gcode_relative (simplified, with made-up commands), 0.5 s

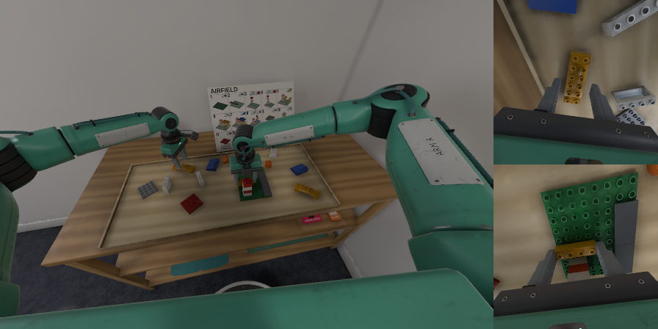R 546 -38 41, -1 0 -100, 8 -100 0, 62. L 662 232 55, -1 0 -100, -95 32 1, 45. Base. Camera 135 -6 571, 68 -6 -73, -9 -100 0

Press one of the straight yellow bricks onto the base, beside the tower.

T1 G91 G1 X0.5 Y-0.4 Z-6.1 A0.0 B0.0 C0.0 S51.3
